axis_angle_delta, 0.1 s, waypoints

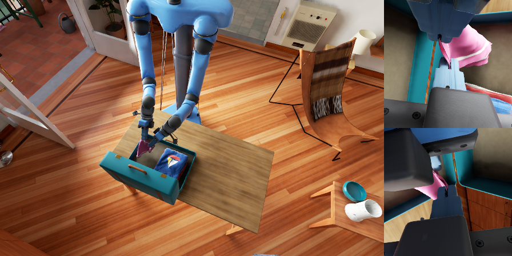R 653 77 241, 61 9 -78, 79 0 62, 2. L 662 125 203, 54 -49 -69, -79 0 -62, 2. Base. Camera 1097 530 1310, -50 -17 -85, -39 92 4

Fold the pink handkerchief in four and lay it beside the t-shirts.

right position: 1.9 -1.3 -0.3; rotation: 0.80 -0.03 0.60 6.8; gripper: 0.0
left position: 1.5 -0.5 1.2; rotation: 0.80 0.02 0.61 6.8; gripper: 0.0
base: 0.0 0.1 0.0
